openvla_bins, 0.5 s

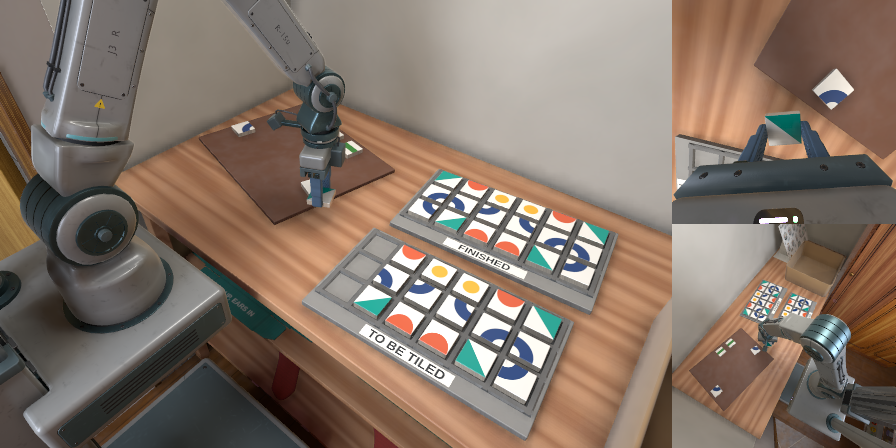R -29 -64 906, 0 74 67, 25 -65 72, 47. Base. Camera 1456, 0 -74 -67

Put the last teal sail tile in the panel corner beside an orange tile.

194 165 90 128 163 160 86 128 128 128
